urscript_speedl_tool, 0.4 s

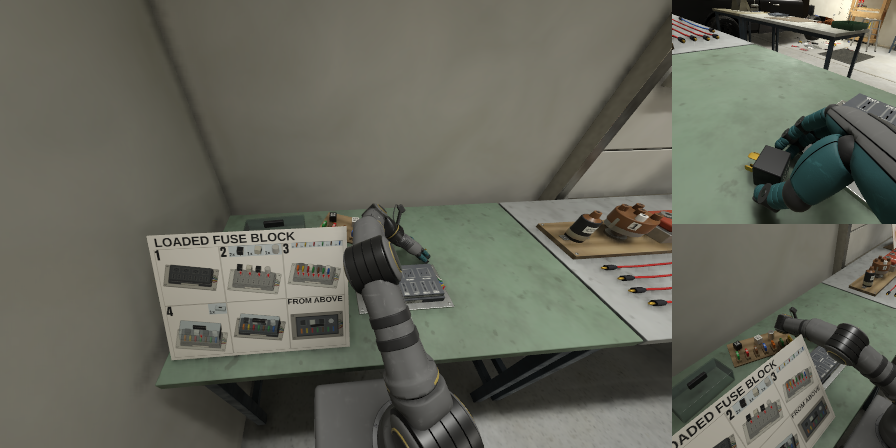R 285 570 509, 56 76 32, 50 0 -87, 39, tips 13 13 105, 18 65 105, 3 65 105. Base. Camera 591, 0 66 76, 100 0 0

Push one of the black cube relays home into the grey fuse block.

speedl(in_tool([0.000, 0.001, 0.001, 0.00, 0.00, 0.00]), a=5)
rq_move(171)
set_thumb([0.000, 0.017, 0.000])
set_index([0.000, -0.018, 0.001])
set_middle([0.000, -0.016, 0.000])
set_base([0.000, 0.000, 0.000])
